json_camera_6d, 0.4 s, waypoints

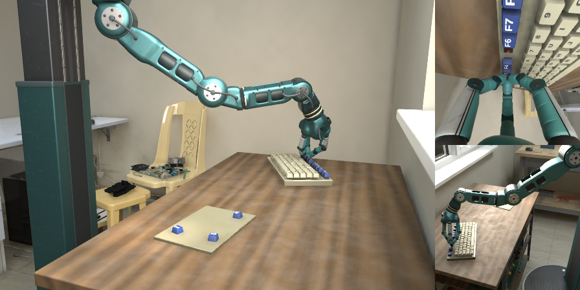R 309 24 1270, -2 74 67, -90 -30 30, 1, tips 0 -12 153, 10 6 153, -3 2 150. Base. Camera 319, 0 -98 -19
{"arm": {"position": [0.309, 0.024, 1.270], "rotation": [-0.429, 0.604, -0.672, -0.903, -0.302, 0.305], "gripper": 0.001, "thumb": [0.000, -0.012, 0.153], "index": [0.010, 0.006, 0.153], "middle": [-0.003, 0.002, 0.150]}, "base": [0.000, 0.000, 0.000]}

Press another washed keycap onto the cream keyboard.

{"arm": {"position": [0.308, 0.028, 1.271], "rotation": [-0.423, 0.605, -0.675, -0.906, -0.296, 0.302], "gripper": 0.000, "thumb": [0.000, -0.001, 0.148], "index": [-0.004, -0.002, 0.145], "middle": [0.004, -0.002, 0.145]}, "base": [0.000, 0.000, 0.000]}
